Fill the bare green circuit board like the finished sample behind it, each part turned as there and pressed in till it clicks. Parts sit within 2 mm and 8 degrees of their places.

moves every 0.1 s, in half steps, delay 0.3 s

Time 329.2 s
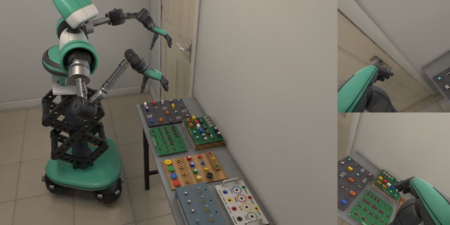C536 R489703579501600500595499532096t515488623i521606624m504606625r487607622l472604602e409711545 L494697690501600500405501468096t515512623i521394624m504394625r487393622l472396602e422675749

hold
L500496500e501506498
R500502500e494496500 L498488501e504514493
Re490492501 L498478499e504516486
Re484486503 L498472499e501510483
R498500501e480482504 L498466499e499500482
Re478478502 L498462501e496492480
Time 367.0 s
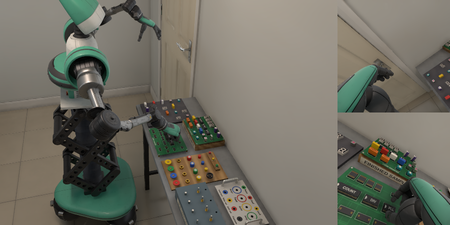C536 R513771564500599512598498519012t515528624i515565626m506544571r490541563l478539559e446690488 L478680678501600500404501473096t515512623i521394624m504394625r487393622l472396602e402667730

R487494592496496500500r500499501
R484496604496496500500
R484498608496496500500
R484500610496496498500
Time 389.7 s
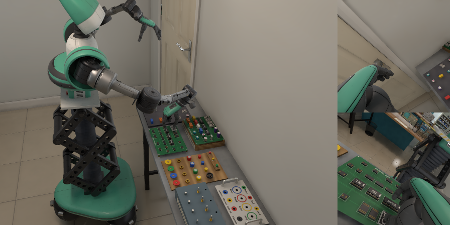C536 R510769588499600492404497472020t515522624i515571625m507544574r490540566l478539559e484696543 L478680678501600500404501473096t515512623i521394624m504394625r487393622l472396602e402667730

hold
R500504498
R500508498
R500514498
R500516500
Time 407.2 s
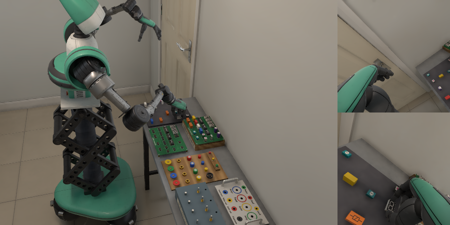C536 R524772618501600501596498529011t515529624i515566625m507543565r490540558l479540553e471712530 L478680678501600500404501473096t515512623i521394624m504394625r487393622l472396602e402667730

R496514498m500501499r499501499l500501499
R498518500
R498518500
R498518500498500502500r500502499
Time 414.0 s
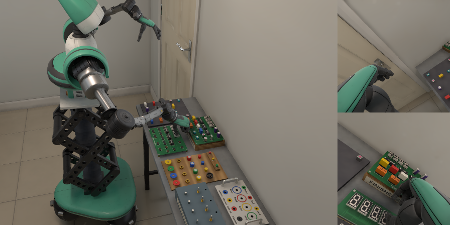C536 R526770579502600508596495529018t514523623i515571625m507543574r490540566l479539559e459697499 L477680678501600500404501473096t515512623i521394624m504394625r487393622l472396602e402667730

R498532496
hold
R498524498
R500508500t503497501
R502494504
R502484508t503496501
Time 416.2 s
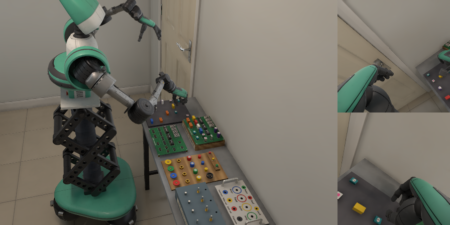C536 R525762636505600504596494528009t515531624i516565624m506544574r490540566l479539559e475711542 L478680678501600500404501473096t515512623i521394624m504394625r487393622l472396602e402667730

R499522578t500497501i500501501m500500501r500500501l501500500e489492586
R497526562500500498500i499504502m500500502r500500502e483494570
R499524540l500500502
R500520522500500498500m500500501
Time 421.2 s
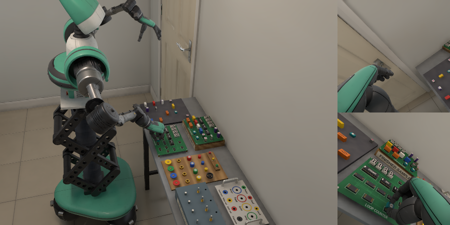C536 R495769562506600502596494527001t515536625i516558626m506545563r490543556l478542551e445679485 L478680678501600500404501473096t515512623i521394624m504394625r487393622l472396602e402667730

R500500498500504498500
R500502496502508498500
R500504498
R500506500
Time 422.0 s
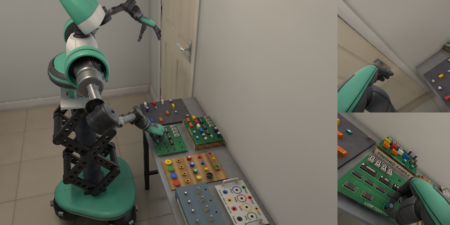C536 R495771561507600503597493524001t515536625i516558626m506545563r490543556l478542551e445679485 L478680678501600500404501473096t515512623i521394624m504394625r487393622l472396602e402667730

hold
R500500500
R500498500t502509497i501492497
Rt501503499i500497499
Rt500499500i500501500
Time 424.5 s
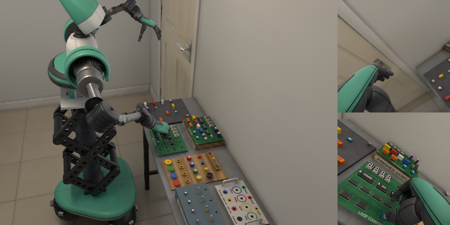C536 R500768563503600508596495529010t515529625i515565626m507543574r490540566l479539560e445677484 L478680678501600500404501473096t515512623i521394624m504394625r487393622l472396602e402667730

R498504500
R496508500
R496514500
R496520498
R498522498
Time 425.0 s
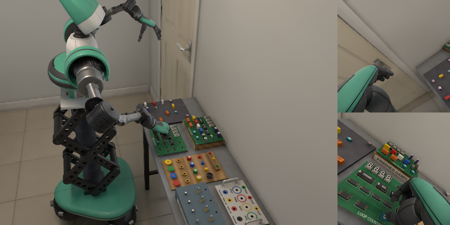C536 R500768563503600508596495529010t515529625i515565626m507543574r490540566l479539560e445677485 L478680678501600500404501473096t515512623i521394624m504394625r487393622l472396602e402667730

R498528496
R500530496
R500532494
Rt502497501
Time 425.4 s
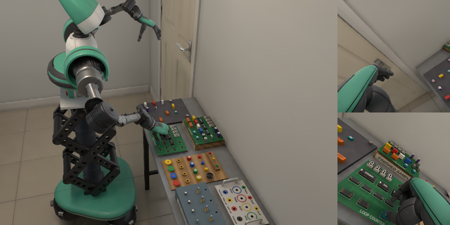C536 R499770563503600508595494529009t514530624i515565626m507543574r490540566l479539560e446678485 L477680678501600500404501473096t515512623i521394624m504394625r487393622l472396602e402667730

hold
Rt502495502
R504530496
hold
R504522498t503494503
R506506500
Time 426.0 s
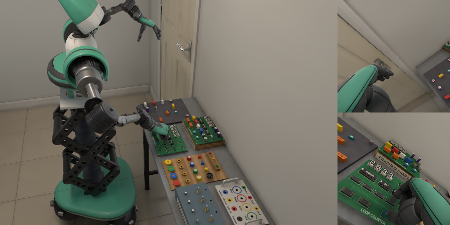C536 R499770563503600508595495530008t514531623i515565626m507543574r490540566l479539560e446678485 L477680678501600500404501473096t515512623i521394624m504394625r487393622l472396602e402667730

R508496506t503493503
R508488514
R508484532
R513480548t500502499
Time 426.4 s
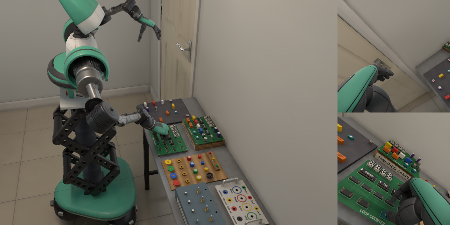C536 R499770563502600508595496529010t515529625i515565626m507543574r490540566l479539560e446678485 L478680678501600500404501473096t515512623i521394624m504394625r487393622l472396602e402667730

R519482570498500498500t498503499i499501500e536550531
R527486586i500501500
R530492600496502500500t499501499
R532498609
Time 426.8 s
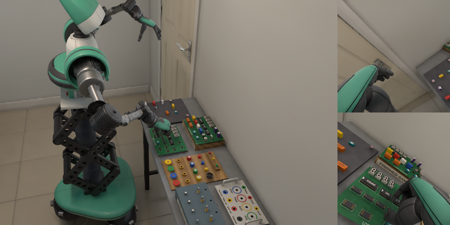C536 R502767570503600508596495529013t517526626i515565626m507543574r490540566l479539560e448682486 L478680678501600500404501473096t515512623i521394624m504394625r487393622l472396602e402667730

R530498614498500498500
R530500616498500496500e553566597
R530500616e550554603
R530500616498500498500e546546609
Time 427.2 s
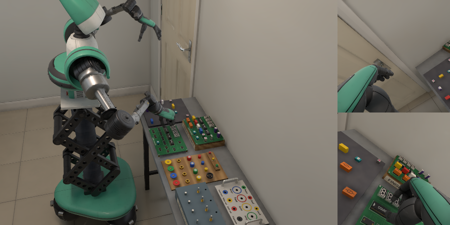C536 R508765590503600506596495528012t515528625i515566626m507543574r490540566l479539560e458696498 L478680678501600500404501473096t515512623i521394624m504394625r487393622l472396602e402667730

R530502610498500498500e538538607
R528506602498502498500e530528602
R525510586498502498500
R519514570
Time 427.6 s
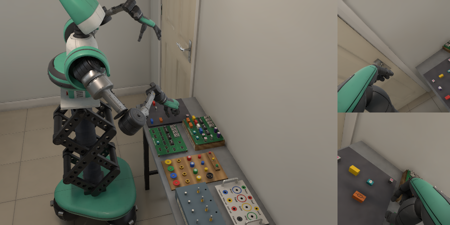C536 R514766614505600504596494528012t515528624i515566626m507543574r490540566l479539560e468708518 L478680678501600500404501473096t515512623i521394624m504394625r487393622l472396602e402667730

R513516548500500498500
R508516526500500498500
R504512510
hold
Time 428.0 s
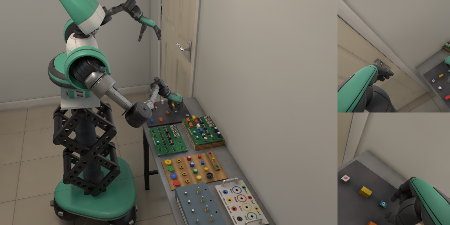C536 R519768630505600503596494527012t515528624i515566626m507543574r490540566l479539560e473713537 L478680678501600500404501473096t515512623i521394624m504394625r487393622l472396602e402667730

hold
hold
R498510500
R496522498t500503500i500497500
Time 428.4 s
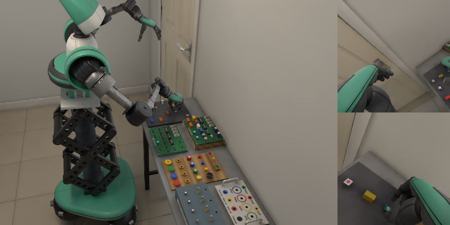C536 R520770633506600503596493527012t515528624i515566626m507543574r490540566l479539560e473714542 L478680678501600500404501473096t515512623i521394624m504394625r487393622l472396602e402667730

R496522498500498500500t500505500i500494500
R500514498
Rt499505500i500494500
Rt500504500i501494500
Rt500505500i501494500
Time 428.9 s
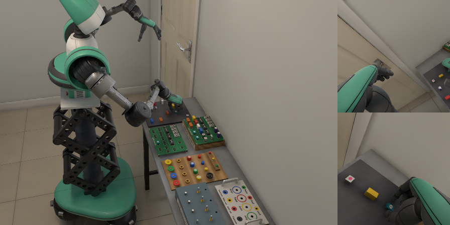C536 R519773633506600503596493528009t516530624i515564626m507543574r490540566l479539560e472715542 L478680678501600500404501473096t515512623i521394624m504394625r487393622l472396602e402667730

Rt500502499i500497499
Rt501507498i501493497m500500499r500500499l500500499
Rt501511496i502489495m500500497r500500497l501500497
Rt501512496i502488496
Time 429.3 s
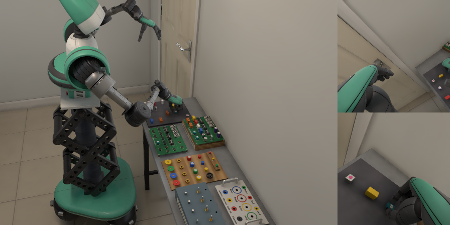C536 R519774632506600503596493528003t515533625i516558626m507543574r490540566l479539560e472715542 L478680678501600500404501473096t515512623i521394624m504394625r487393622l472396602e402667730

R500496500t501512496m500500497r500500497
R500486500m500500497r500500497l501500498
R498476494m500500497l500500498
R494474480m500500497r500500497l500500498
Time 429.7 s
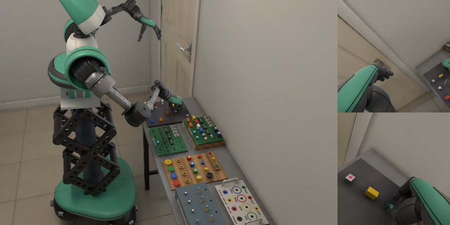C536 R520774632506600503596493528001t515534624i516557625m507544572r490540564l479539557e472715542 L478680678501600500404501473096t515512623i521394624m504394625r487393622l472396602e402667730

R489476460m500500497r500500497l500500498
R485480438e495484438
R479482420m500500497r500501497l500501498e489478420
R475486404e479472406
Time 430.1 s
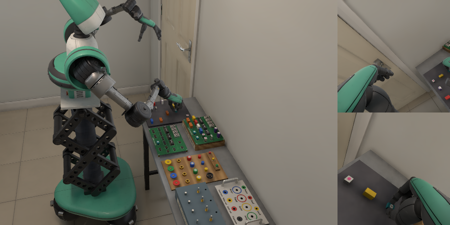C536 R519770631506600503596493528001t515534624i516557626m507544569r490540561l479539555e472714539 L478680678501600500404501473096t515512623i521394624m504394625r487393622l472396602e402667730

R474490394m500500497l500501498e470468400
R474494392500502500500e464460399
R472498392m500501498r499501499l500501499
R472498392
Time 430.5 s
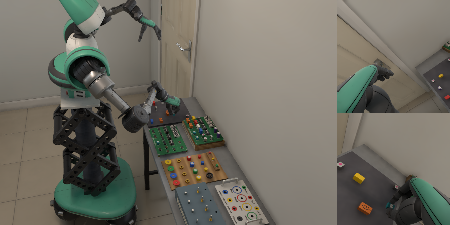C536 R515767616506600503596493528001t515534624i516557626m507544565r491541557l479540553e470710524 L478680678501600500404501473096t515512623i521394624m504394625r487393622l472396602e402667730

R472500392
R472500392r500502499
R472500392
R472500390
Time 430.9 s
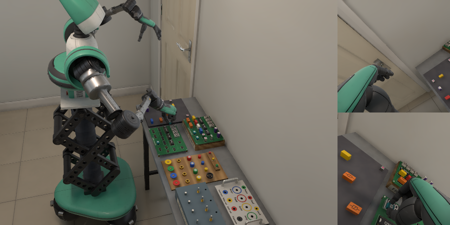C536 R509766594507600503596493527001t515534624i516557626m507545563r490541556l478541551e461701504 L478680678501600500404501473096t515512623i521394624m504394625r487393622l472396602e402667730

R474502396
R475506402
R479510418
R483516434500502502500
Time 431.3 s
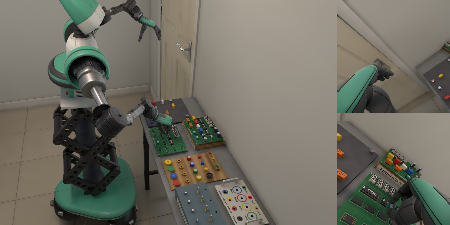C536 R504766572507600503596493528002t515534624i516557626m507545563r490543556l478542551e450686489 L478680678501600500404501473096t515512623i521394624m504394625r487393622l472396602e402667730

R489518456
R494518474
R496514488
hold
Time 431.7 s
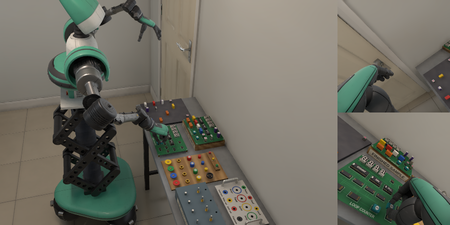C536 R499768555506600503596493527002t515534624i516557626m507545563r490543556l478542551e443672483 L478680678501600500404501473096t515512623i521394624m504394625r487393622l472396602e402667730

hold
hold
hold
R500500500
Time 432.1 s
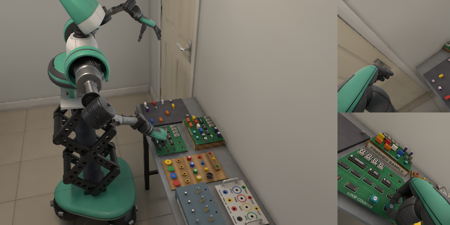C536 R498770551506600503596494527002t515534624i516557626m507545563r490543556l478542551e442671483 L478680678501600500404501473096t515512623i521394624m504394625r487393622l472396602e402667730

R500502498500502498500
R500506498
R500506498
R500506500
R500506500
hold
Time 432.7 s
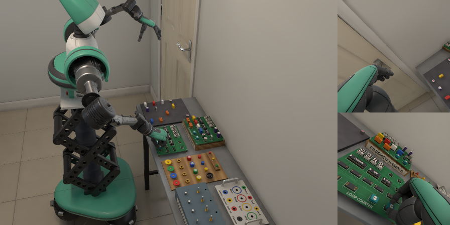C536 R498771551507600503596493526002t515534624i516557626m507545563r490543556l478542551e442672483 L478680678501600500404501473096t515512623i521394624m504394625r487393622l472396602e402667730

hold
R500500500
R500496500498502502500
R500498498
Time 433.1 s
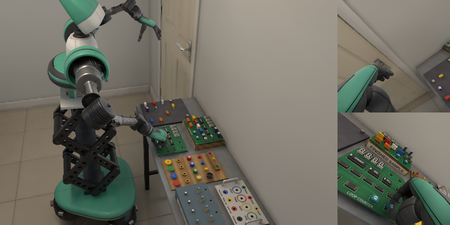C536 R498771551507600503596493526002t515534624i516557626m507545563r490543556l478542551e443672483 L478680678501600500404501473096t515512623i521394624m504394625r487393622l472396602e402667730

R500500498
R500502498
R500500502
hold
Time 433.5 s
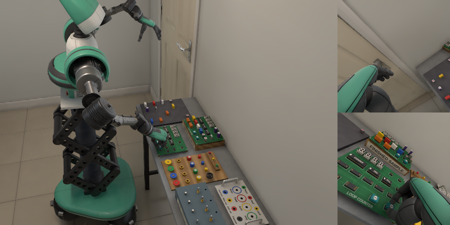C536 R498771551506600502597494525002t515534624i516557626m507545563r490543556l478542551e443672483 L478680678501600500404501473096t515512623i521394624m504394625r487393622l472396602e402667730

R500500502
R498500502t502511497
hold
R498500500
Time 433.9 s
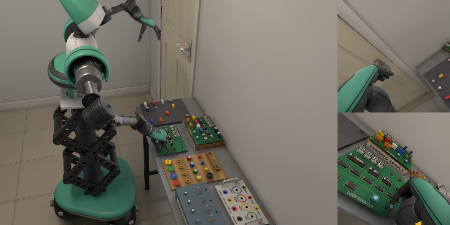C536 R498771551506600502597494525002t515534624i516557626m507545563r490543556l478542551e443672483 L478680678501600500404501473096t515512623i521394624m504394625r487393622l472396602e402667730

R498500498
R500502498
hold
R500502500
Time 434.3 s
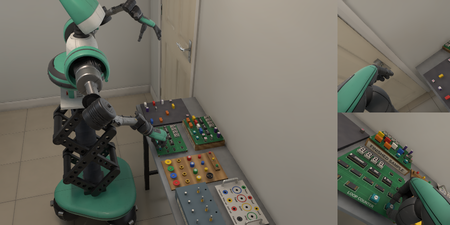C536 R498772551506600502597494525002t515534624i516557626m507545563r490543556l478542551e443672483 L478680678501600500404501473096t515512623i521394624m504394625r487393622l472396602e402667730

hold
hold
Rt501506498i501494498
Rt500499500i500499500
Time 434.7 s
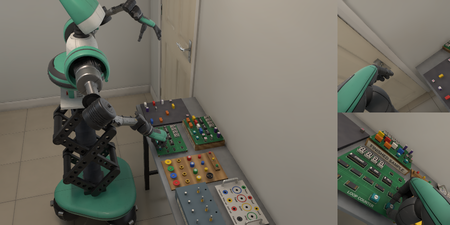C536 R498772551506600502597494525002t515534624i516557626m507545563r490543556l478542551e443672483 L478680678501600500404501473096t515512623i521394624m504394625r487393622l472396602e402667730

Ri500501500
Rt500498500i500502500
Rt500498500i500502500
Rt500497500i499503500
Rt500496500i499506500m500498503r500498504l500499501
Rt500498500m500497505l501498505
Rm500499507r500498507l500499504
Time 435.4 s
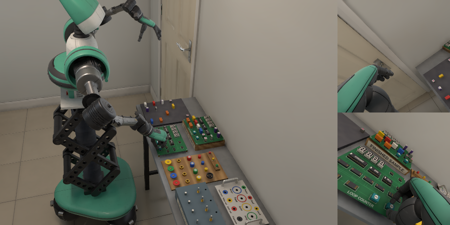C536 R498772551506600502597494525005t515532624i516559626m507545563r490543556l478542551e443672483 L478680678501600500404501473096t515512623i521394624m504394625r487393622l472396602e402667730

Rr500499505l500499503
R500494500502500500500i500500499m499500503r500499504l500500502
R500482500504498502500m499500502r500500502
R502476500506496502500m500500502r500500502l500500502
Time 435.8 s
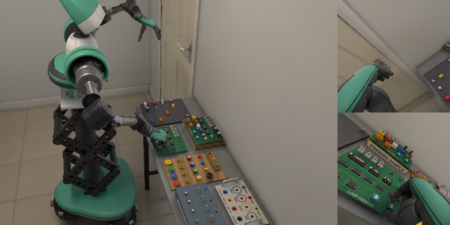C536 R498772551506600502597494525010t515529624i515565626m507542568r490541560l478540555e443673483 L478680678501600500404501473096t515512623i521394624m504394625r487393622l472396602e402667730

R506480500508494504500m500500502r500500502
R512488502506494504500m500500502l500500502
R522494504504496502500m500500502
R524498506504498502500m500501502l501500501
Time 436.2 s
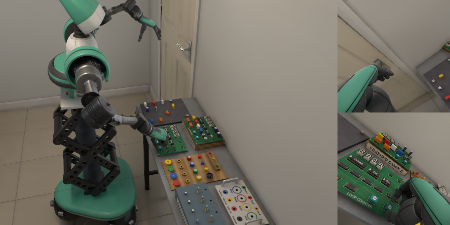C536 R498769551505600504596494526010t515529624i515565625m506543571r490540564l478540557e442670482 L478680678501600500404501473096t515512623i521394624m504394625r487393622l472396602e402667730

R520502504
R510502504l501499501
hold
hold
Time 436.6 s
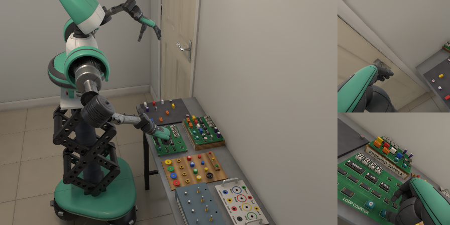C536 R501768552503600508596495529010t515529624i515565625m507543573r490540566l478540559e442669482 L478680678501600500404501473096t515512623i521394624m504394625r487393622l472396602e402667730

hold
R500502498
R502506498
R500514498
R498518498
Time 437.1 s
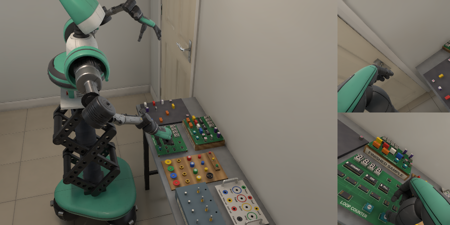C536 R503768552502600508596495529010t515529624i515565625m506543574r490540566l479539560e443670483 L478680678501600500404501473096t515512623i521394624m504394625r487393622l472396602e402667730

R496520498
R496524496
R498526496t500498501
R500528496t500497501
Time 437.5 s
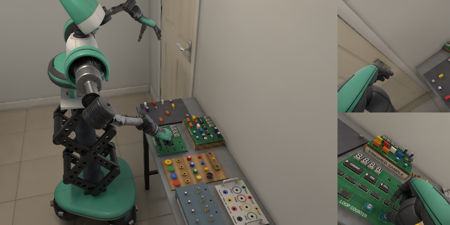C536 R503770552503600508596495529010t515530624i515565625m506543574r490540566l479539560e443671483 L478680678501600500404501473096t515512623i521394624m504394625r487393622l472396602e402667730

Rt500495502
hold
Rt500494503
Rt500493503
